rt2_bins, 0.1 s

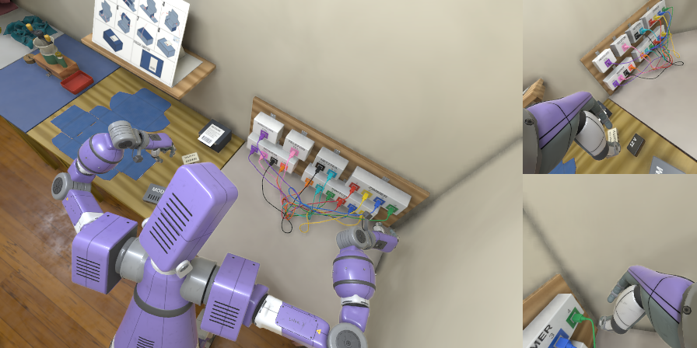R 449 -621 285, 76 -21 -61, -27 -96 0, 16, tips 15 25 125, 15 69 126, 7 43 74, -10 40 66. L 459 220 264, 0 -1 -100, -82 57 0, 15, tips 15 -25 124, 15 -68 125, 6 -43 75, -10 -40 67. Base. Camera -66 -218 1251, 51 7 -86, 30 -95 10

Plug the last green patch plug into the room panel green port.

0 116 131 131 128 128 128 213 128 128 128 128 128 128 128 128 128 128 128 128 128 128 128 128 128 128 213 128 128 128 128 128 128 128 128 128 128 128 128 128 128 128
